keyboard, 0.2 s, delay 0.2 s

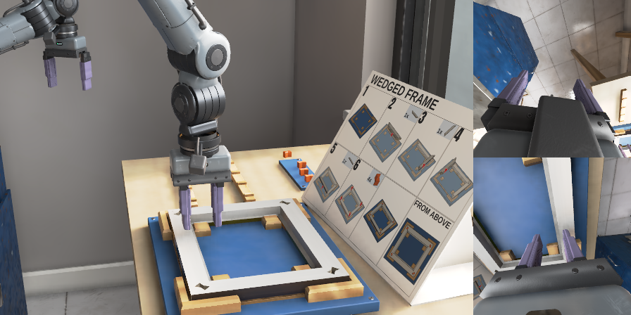R -64 465 983, 0 100 1, -98 0 -21, 42. L -440 377 1630, 0 100 0, 94 0 -34, 94. Base. Camera 1317, 0 34 94, 100 1 0

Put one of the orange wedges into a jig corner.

R> d26 w50
